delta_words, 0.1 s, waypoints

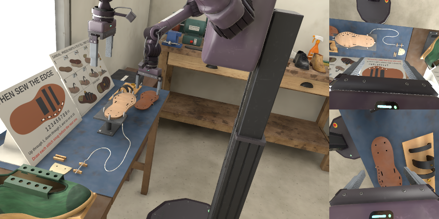R -9 561 1346, 0 100 -4, -91 1 42, 110. L -168 284 897, 0 100 0, -20 0 -98, 110. Base. Camera 646, 6 44 89, 99 -14 0

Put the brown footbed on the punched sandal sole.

R left 1 down 2 away 3 tipaway 1 ccw 6 L away 1 tipaway 0 B500500500
